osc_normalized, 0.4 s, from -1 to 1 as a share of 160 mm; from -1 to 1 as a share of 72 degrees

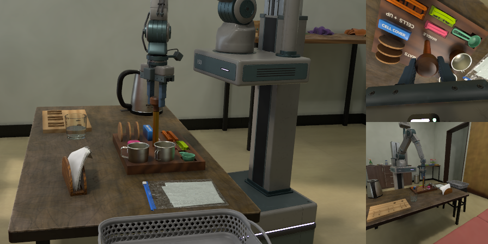R 436 161 181, 0 0 -100, -38 93 0, 40. Base. Camera 985 1555 512, -41 -88 -26, -91 41 4

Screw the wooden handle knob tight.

[-0.006, 0.003, -0.006, 0.006, -0.003, -0.680, 0.47, 0.000, 0.000, 0.000]
